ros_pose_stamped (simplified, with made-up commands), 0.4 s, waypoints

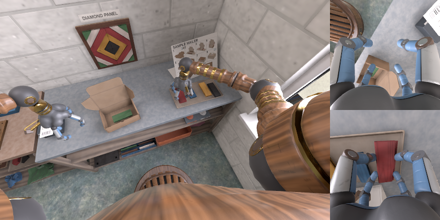R 682 -274 874, 0 -1 -100, 71 71 0, 70, tips 0 -44 177, 47 3 178, 4 46 178, -42 -1 176. L 514 441 998, 0 0 -100, 4 100 0, 100, tips 0 59 179, 60 0 178, 0 -60 179, -60 0 179. Base. Camera 102 -14 1692, 49 -11 -86, -22 -97 0
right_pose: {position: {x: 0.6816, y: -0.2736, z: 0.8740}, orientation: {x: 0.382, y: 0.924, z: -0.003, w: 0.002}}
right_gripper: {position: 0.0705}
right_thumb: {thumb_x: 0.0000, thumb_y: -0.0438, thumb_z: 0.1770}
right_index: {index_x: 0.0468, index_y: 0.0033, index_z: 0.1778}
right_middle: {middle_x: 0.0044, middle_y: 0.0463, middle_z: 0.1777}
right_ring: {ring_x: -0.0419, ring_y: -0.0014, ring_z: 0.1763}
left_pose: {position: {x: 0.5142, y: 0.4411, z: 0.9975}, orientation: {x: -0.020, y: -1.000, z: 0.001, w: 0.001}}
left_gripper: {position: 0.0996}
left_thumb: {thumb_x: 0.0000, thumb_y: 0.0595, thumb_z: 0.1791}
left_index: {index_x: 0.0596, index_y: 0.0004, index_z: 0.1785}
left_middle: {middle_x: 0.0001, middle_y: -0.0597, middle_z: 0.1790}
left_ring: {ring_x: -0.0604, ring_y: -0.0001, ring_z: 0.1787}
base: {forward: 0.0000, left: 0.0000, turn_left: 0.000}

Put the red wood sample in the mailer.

right_pose: {position: {x: 0.6804, y: -0.2672, z: 0.8909}, orientation: {x: 0.382, y: 0.924, z: -0.001, w: 0.001}}
right_gripper: {position: 0.0560}
right_thumb: {thumb_x: 0.0010, thumb_y: -0.0277, thumb_z: 0.1719}
right_index: {index_x: 0.0198, index_y: -0.0147, index_z: 0.1658}
right_middle: {middle_x: -0.0096, middle_y: 0.0193, middle_z: 0.1667}
right_ring: {ring_x: -0.0238, ring_y: 0.0144, ring_z: 0.1693}
left_pose: {position: {x: 0.5141, y: 0.4412, z: 0.9974}, orientation: {x: -0.020, y: -1.000, z: 0.001, w: 0.001}}
left_gripper: {position: 0.0997}
left_thumb: {thumb_x: 0.0000, thumb_y: 0.0596, thumb_z: 0.1791}
left_index: {index_x: 0.0593, index_y: 0.0004, index_z: 0.1785}
left_middle: {middle_x: -0.0011, middle_y: -0.0601, middle_z: 0.1797}
left_ring: {ring_x: -0.0601, ring_y: 0.0005, ring_z: 0.1787}
base: {forward: 0.0000, left: 0.0002, turn_left: -0.001}
